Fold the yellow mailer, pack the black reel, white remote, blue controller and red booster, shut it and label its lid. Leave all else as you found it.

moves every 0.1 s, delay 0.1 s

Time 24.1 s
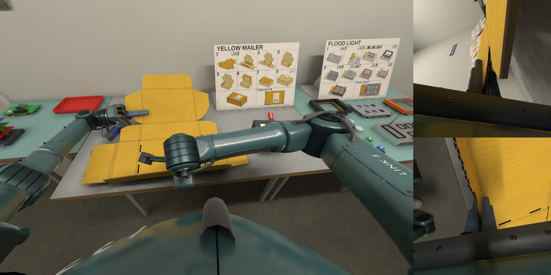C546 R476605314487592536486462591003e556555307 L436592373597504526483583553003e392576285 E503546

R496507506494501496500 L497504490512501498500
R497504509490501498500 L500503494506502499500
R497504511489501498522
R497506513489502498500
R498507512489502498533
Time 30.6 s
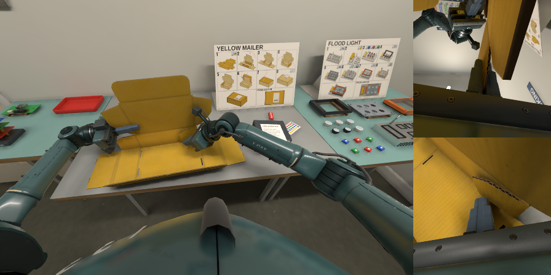C546 R474609352432568528539501592000e573579293 L437585347598491519480487597003e385587262 E503546

R504489491499495494500
R512483482498491490500
R519476475497486486500
R528474472496484484500
R537474471496482485500
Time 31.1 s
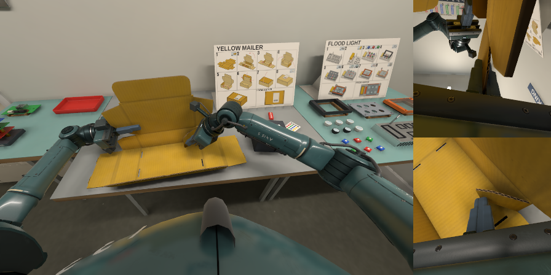C546 R479602344439578517526500596000e575573296 L438585347598491517482487597003e386587262 E503546

R543477470497480487500
R545483464498480489500
R541489460499482491500
R527494472500489495500
R512498489
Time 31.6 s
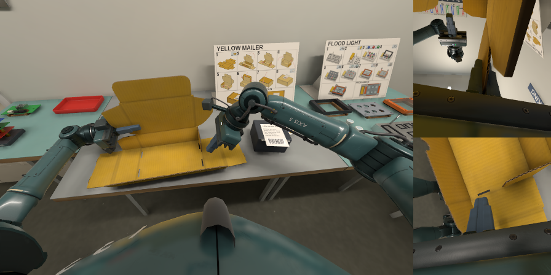C546 R498592326453588498496500600000e588563296 L438585347598491517482487597003e385587262 E503546

R503500498499499499500
hold
hold
R514503481500495498500
R525507464500490496500
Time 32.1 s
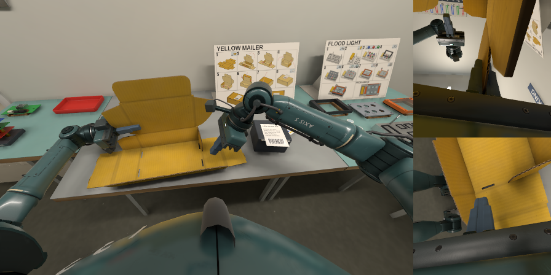C546 R500592325454589497494500600000e590562295 L438585347598491517482487597003e386587262 E503546

R524520464500490496500
R514531478500494498500
R504536497500497499500
R497535515
R490533535
